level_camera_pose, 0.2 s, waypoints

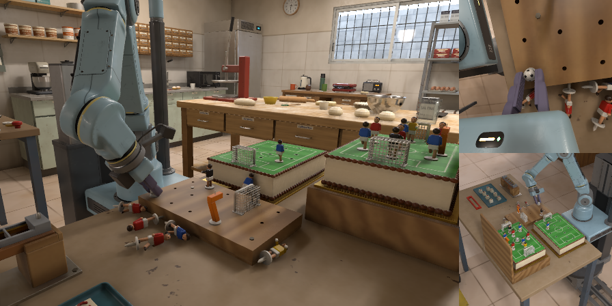R -152 239 574, 37 82 43, 76 -1 -65, 18. Base. Camera 286, 0 27 96, 100 -1 0
R462560394537582543576499435018 B500500500

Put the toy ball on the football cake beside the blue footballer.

R462557393537582543576500435012
